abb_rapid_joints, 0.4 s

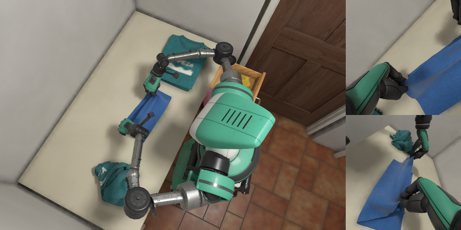R joints 50 70 -40 112 101 -68 -40, 452 -223 896, -2 1 -100, 33 95 1, 0, tips 12 45 124, 21 50 125, 6 54 128, -13 47 122, -28 49 110. L joints 119 32 -117 114 61 -54 75, 506 18 899, 0 1 -100, -94 33 0, 0, tips 15 -43 124, 22 -51 126, 6 -48 126, -12 -47 122, -28 -49 109. Torso joints 215. Base. Camera 188 343 2187, 9 -34 -93, -95 -30 2
T_ROB_R: MoveAbsJ [49.5,70.2,-40.3,112.3,100.6,-68.0,-39.6], vmax, fine, tool0;
T_ROB_R: g_MoveTo 0.0;
T_ROB_R: Set_thumb [12.2,45.0,124.3];
T_ROB_R: Set_index [21.3,50.3,125.4];
T_ROB_R: Set_middle [5.6,54.0,127.6];
T_ROB_R: Set_ring [-12.5,47.4,121.9];
T_ROB_R: Set_little [-28.1,48.7,109.5];
T_ROB_L: MoveAbsJ [118.8,32.5,-116.6,113.6,61.1,-54.3,75.0], vmax, fine, tool0;
T_ROB_L: g_MoveTo 0.0;
T_ROB_L: Set_thumb [14.9,-43.4,123.6];
T_ROB_L: Set_index [21.8,-50.9,125.9];
T_ROB_L: Set_middle [5.6,-48.4,126.2];
T_ROB_L: Set_ring [-12.4,-47.3,121.7];
T_ROB_L: Set_little [-28.0,-48.8,109.4];
Set_torso [214.6];
Set_base [0.0,0.0,0.0];

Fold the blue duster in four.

T_ROB_R: MoveAbsJ [48.6,66.6,-41.8,105.4,97.8,-66.4,-43.1], vmax, fine, tool0;
T_ROB_R: g_MoveTo 0.2;
T_ROB_R: Set_thumb [20.7,82.1,102.9];
T_ROB_R: Set_index [19.2,30.7,115.5];
T_ROB_R: Set_middle [5.1,38.0,119.2];
T_ROB_R: Set_little [-27.6,49.2,109.5];
T_ROB_L: MoveAbsJ [114.0,27.8,-117.7,105.4,58.9,-49.7,72.9], vmax, fine, tool0;
T_ROB_L: Set_thumb [20.1,-78.2,103.4];
T_ROB_L: Set_index [18.5,-27.7,114.9];
T_ROB_L: Set_middle [4.9,-35.8,119.3];
T_ROB_L: Set_little [-27.9,-48.8,109.4];
Set_base [0.0,-0.1,0.0];
